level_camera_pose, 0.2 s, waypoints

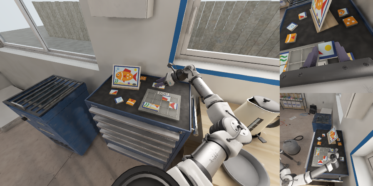R 124 437 601, -77 58 28, 34 0 94, 49. Base. Camera 1468, 0 66 75, 100 0 0
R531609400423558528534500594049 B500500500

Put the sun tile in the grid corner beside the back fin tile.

R540609390423558528534500594039
